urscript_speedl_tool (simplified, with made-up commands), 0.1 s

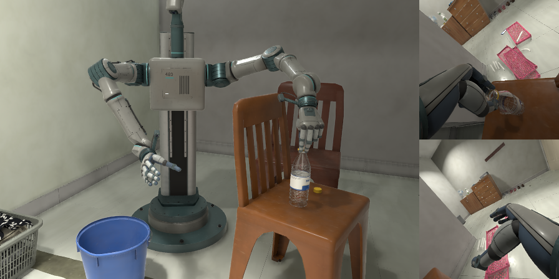R -135 399 1057, 83 25 -49, -48 -11 -87, 93, tips 15 -10 122, 21 104 119, 4 105 123, -12 106 119, -28 101 98. L 318 307 1071, 0 100 3, 6 -3 100, 20, tips 16 -26 122, 24 -62 123, 6 -60 124, -8 -29 70, -17 -31 63. Camera 960, 0 26 97, 100 -2 0

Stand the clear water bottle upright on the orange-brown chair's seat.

right: speedl(in_tool([0.000, 0.000, 0.000, 0.00, 0.00, 0.00]), a=5)
right: rq_move(0)
right: set_thumb([0.000, 0.000, 0.000])
right: set_index([0.000, 0.000, 0.000])
right: set_middle([0.000, 0.000, 0.000])
right: set_ring([0.000, 0.000, 0.000])
right: set_little([0.000, 0.000, 0.000])
left: speedl(in_tool([-0.001, 0.003, 0.021, 0.00, 0.00, 0.00]), a=5)
left: rq_move(243)
left: set_thumb([0.000, 0.000, 0.000])
left: set_index([0.000, 0.000, 0.000])
left: set_middle([0.000, 0.000, 0.000])
left: set_ring([0.000, 0.000, 0.000])
left: set_little([0.000, 0.000, 0.000])
